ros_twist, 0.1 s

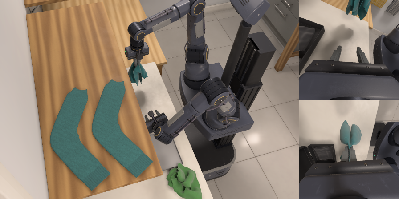R 430 -155 265, 0 0 -100, -100 -9 0, 3. L 421 82 123, -3 -84 -54, -97 -12 23, 49. Base. Camera 724 866 1466, -20 -54 -82, -95 30 3

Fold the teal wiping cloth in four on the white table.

right_twist: {linear: {x: 0.000, y: 0.000, z: 0.000}, angular: {x: 0.00, y: 0.00, z: 0.00}}
right_gripper: {position: 0.005}
left_twist: {linear: {x: -0.018, y: -0.125, z: 0.052}, angular: {x: -0.61, y: -0.47, z: -0.12}}
left_gripper: {position: 0.049}
cmd_vel: {linear: {x: 0.000, y: 0.000}, angular: {z: 0.00}}
